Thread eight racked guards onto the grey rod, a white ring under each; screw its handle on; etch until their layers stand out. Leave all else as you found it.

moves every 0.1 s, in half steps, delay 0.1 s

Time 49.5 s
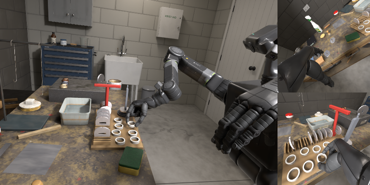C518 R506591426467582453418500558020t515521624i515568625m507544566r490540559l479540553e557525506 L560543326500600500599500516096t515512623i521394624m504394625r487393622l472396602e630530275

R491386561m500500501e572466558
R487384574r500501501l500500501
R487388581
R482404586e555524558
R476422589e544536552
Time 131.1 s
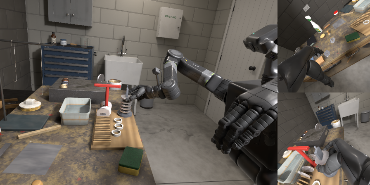C518 R497575457415551488485498599036t516512624i515582626m507545562r490543556l478542551e556530508 L560543326500600500599500516096t515512623i521394624m504394625r487393622l472396602e630529276

hold
hold
R502498502t501509499i500491499
Rt501500500i500499500
Rt500499500i500501500
Rt500499500i501501500
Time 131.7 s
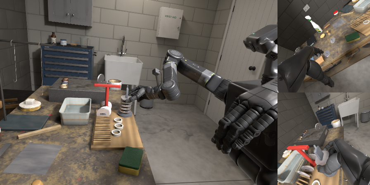C518 R497576457415551488485498599037t515512624i515582625m507545562r490543556l478542551e556530508 L560543326500600500599500516096t515512623i521394624m504394625r487393622l472396602e630529276

Rt500498500i501502500
Rt500498500i500503500
Rt500493500i500507500m500499504r500500503l500499503
Ri499505500m500499506r500499504
Rm500500507r500498507l501498506
Rm500500506l501499503
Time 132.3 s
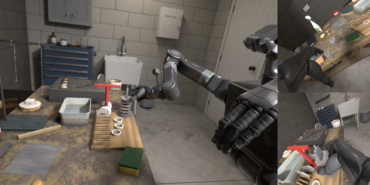C518 R497576457415551488485498599048t514504624i515590626m507544567r490542559l478541553e556530508 L560543326500600500599500516096t515512623i521394624m504394625r487393622l472396602e630529276

R502496502m499500506r500500504
R502492502r500500502l500500502
R502476502r500500502
R502454502m500500501
R502430500500498500500r500500502l500500502
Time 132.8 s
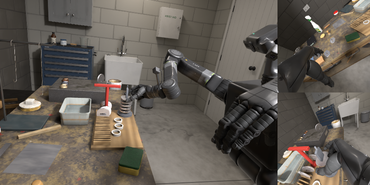C518 R497574457415551488485498599049t514503624i515590626m506544574r490541565l478539558e556529508 L560543326500600500599500516096t515512623i521394624m504394625r487393622l472396602e630529276

R501412494502496500500e524460507
R500412482503488495500l501500501e526456505
R499428466506476489500e523462501
R495452448508464482500e516472499
R492472434511456477500e509478496
